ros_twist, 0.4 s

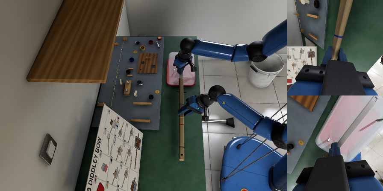R 617 -207 80, 15 -9 -98, -53 -85 -1, 0. L 544 49 59, 63 15 -76, -74 -17 -65, 23. Base. Camera 448 733 1142, 24 -55 -80, -95 -30 -8

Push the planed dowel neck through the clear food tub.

right_twist: {linear: {x: 0.000, y: 0.000, z: 0.000}, angular: {x: 0.00, y: 0.00, z: 0.00}}
right_gripper: {position: 0.000}
left_twist: {linear: {x: 0.028, y: -0.116, z: -0.001}, angular: {x: 0.00, y: -0.02, z: -0.02}}
left_gripper: {position: 0.012}
cmd_vel: {linear: {x: 0.000, y: 0.000}, angular: {z: 0.000}}
